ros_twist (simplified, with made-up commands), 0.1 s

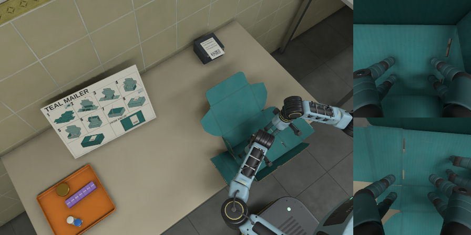R 491 -94 94, 1 1 -100, -3 100 1, 57, tips 18 -36 132, 19 37 131, -19 37 131, -19 -37 131. L 468 49 17, 1 0 -100, 5 100 0, 59, tips 19 38 130, 19 -37 131, -19 -37 131, -19 38 131. Base. Camera 344 538 1331, 33 -23 -92, -58 -81 -1

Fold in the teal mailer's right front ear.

right_twist: {linear: {x: -0.149, y: -0.128, z: 0.066}, angular: {x: 0.23, y: -0.10, z: 1.82}}
right_gripper: {position: 0.058}
right_thumb: {thumb_x: 0.000, thumb_y: 0.000, thumb_z: 0.000}
right_index: {index_x: 0.000, index_y: 0.000, index_z: 0.000}
right_middle: {middle_x: 0.000, middle_y: 0.000, middle_z: 0.000}
right_ring: {ring_x: 0.000, ring_y: 0.000, ring_z: 0.000}
left_twist: {linear: {x: 0.000, y: 0.000, z: 0.000}, angular: {x: 0.00, y: 0.00, z: 0.00}}
left_gripper: {position: 0.057}
left_thumb: {thumb_x: 0.001, thumb_y: -0.011, thumb_z: 0.000}
left_index: {index_x: 0.000, index_y: 0.000, index_z: 0.000}
left_middle: {middle_x: 0.000, middle_y: 0.000, middle_z: 0.000}
left_ring: {ring_x: 0.000, ring_y: 0.000, ring_z: 0.000}
cmd_vel: {linear: {x: 0.000, y: 0.000}, angular: {z: 0.00}}
